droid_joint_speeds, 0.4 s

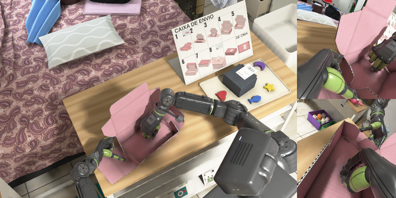R joints 61 18 -56 75 84 -76 -46, 516 -5 15, 0 2 -100, 0 100 2, 0, tips 16 35 121, 22 44 123, 6 42 121, -10 43 56, -22 42 51. L joints 45 39 -40 72 112 -61 1, 549 146 48, -32 -79 -52, -93 37 -1, 73, tips 15 13 123, 14 -107 123, 6 -44 74, -10 -40 66, -22 -39 59. Torso joints 333. Base. Camera -99 410 1347, 48 -33 -81, -62 -78 -5

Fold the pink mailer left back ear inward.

[0.00, 0.00, 0.00, 0.00, 0.00, 0.00, 0.00, 1.00, 0.000, 0.000, 0.000, 0.000, 0.000, 0.000, 0.000, 0.000, 0.000, 0.000, 0.000, 0.000, 0.000, 0.000, 0.000, -0.05, 0.06, 0.01, 0.12, 0.00, 0.03, 0.05, 0.25, 0.000, 0.000, 0.000, 0.003, 0.003, 0.000, 0.000, 0.000, 0.000, 0.000, 0.000, 0.000, 0.000, 0.000, 0.000, 0.000, 0.000, 0.000, 0.000]
